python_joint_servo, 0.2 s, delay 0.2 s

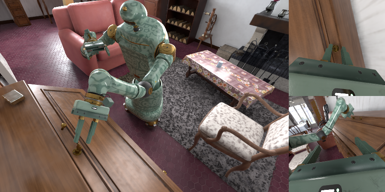R joints 60 40 -22 147 -130 65 -2, 494 -49 998, 41 90 -14, 91 -42 -2, 110. L joints 92 10 -14 66 23 -100 -80, 864 332 979, 75 36 -55, 65 -50 56, 28. Torso joints 127. Camera 922 607 1406, -58 -41 -70, -62 78 6
right.servo_j([1.053, 0.695, -0.385, 2.557, -2.266, 1.137, -0.041])
right.gripper.move(0.110)
left.servo_j([1.607, 0.179, -0.244, 1.150, 0.404, -1.745, -1.400])
left.gripper.move(0.028)
torso.move(0.127)

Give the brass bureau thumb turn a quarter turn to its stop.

right.servo_j([1.053, 0.695, -0.385, 2.593, -2.266, 1.138, -0.041])
left.servo_j([1.616, 0.180, -0.275, 1.061, 0.380, -1.661, -1.402])
